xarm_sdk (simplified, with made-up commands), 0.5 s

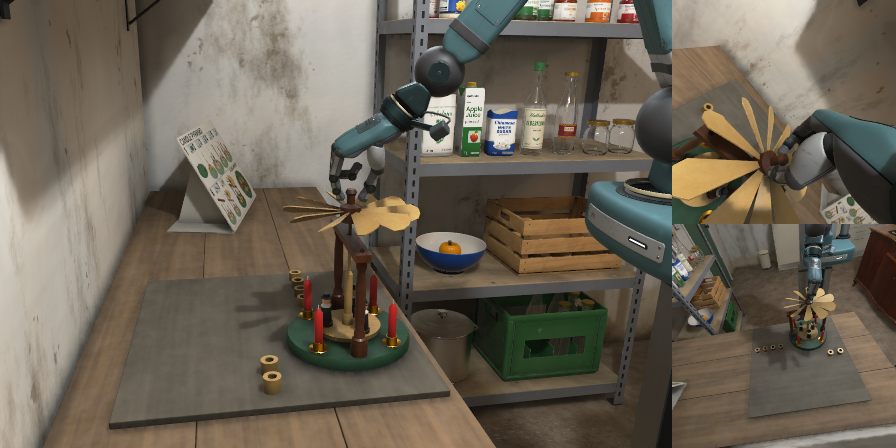R 525 -107 282, 6 -23 -97, 100 6 5, 10, tips 15 29 124, 16 65 125, 7 43 73. Camera 608 848 521, -6 -96 -29, -100 5 2
arm.set_servo_cartesian([525.3, -107.4, 282.4, 176.9, 13.7, 92.4])
arm.set_gripper_position(92)
arm.move_thumb(14.9, 28.9, 124.3)
arm.move_index(15.5, 65.3, 125.2)
arm.move_middle(6.5, 43.4, 72.9)

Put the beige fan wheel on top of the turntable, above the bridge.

arm.set_servo_cartesian([497.2, -100.9, 340.2, 176.8, 13.7, 92.4])
arm.set_gripper_position(205)
arm.move_thumb(14.8, 20.1, 124.4)
arm.move_index(14.4, 73.7, 125.7)
arm.move_middle(5.7, 43.5, 73.5)
